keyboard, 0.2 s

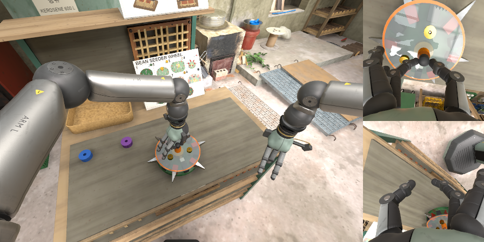R 357 589 342, 0 100 -1, -43 -1 -90, 34, tips 0 -27 145, 23 102 129, 0 25 147, -23 101 131. L -17 616 407, -1 100 1, 85 0 53, 19, tips 0 20 145, 23 -84 142, 0 -17 147, -23 -84 141. Base. Head 0 48. Camera 730, 0 75 67, 100 0 0

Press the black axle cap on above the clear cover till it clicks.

L> f6 s1 x15
